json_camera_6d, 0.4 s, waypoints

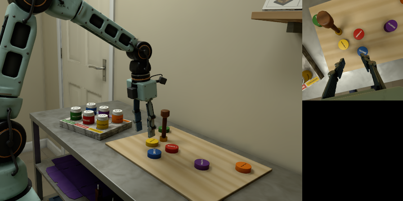R -23 101 983, 6 94 34, 64 23 -74, 61. Base. Camera 450, 5 -97 -25
{"arm": {"position": [-0.023, 0.101, 0.983], "rotation": [0.768, -0.262, 0.585, 0.638, 0.226, -0.736], "gripper": 0.061}, "base": [0.000, 0.000, 0.000]}

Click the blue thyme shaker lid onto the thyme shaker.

{"arm": {"position": [0.013, 0.143, 0.958], "rotation": [0.786, -0.262, 0.560, 0.615, 0.229, -0.755], "gripper": 0.061}, "base": [0.000, 0.000, 0.000]}
